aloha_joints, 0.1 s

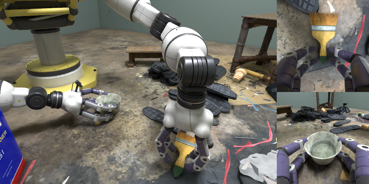R joints 78 24 -104 103 43 -5 95, 529 229 46, 0 93 -37, 100 0 0, 120, tips 29 -72 234, 29 73 235, -29 65 234, -29 -62 234. L joints 88 26 -63 57 -117 87 65, 989 378 51, -1 -1 -100, 77 64 -1, 49, tips 30 38 235, 29 -37 235, -29 -37 235, -29 38 235. Torso joints 24. Camera 1339 53 578, -80 36 -49, 41 91 -1
[1.542, 0.462, -1.105, 0.996, -2.044, 1.527, 1.138, 0.24, 0.030, 0.038, 0.235, 0.029, -0.037, 0.235, -0.029, -0.037, 0.235, -0.029, 0.038, 0.235, 1.368, 0.412, -1.811, 1.800, 0.757, -0.090, 1.651, 0.59, 0.029, -0.072, 0.234, 0.029, 0.073, 0.235, -0.029, 0.065, 0.234, -0.029, -0.062, 0.234, 0.024]

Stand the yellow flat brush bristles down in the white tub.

[1.533, 0.458, -1.111, 0.991, -2.056, 1.509, 1.147, 0.25, 0.030, 0.038, 0.235, 0.029, -0.038, 0.235, -0.029, -0.038, 0.235, -0.029, 0.038, 0.235, 1.368, 0.412, -1.811, 1.801, 0.757, -0.092, 1.651, 0.52, 0.029, -0.063, 0.234, 0.029, 0.059, 0.235, -0.029, 0.050, 0.233, -0.029, -0.046, 0.233, 0.024]
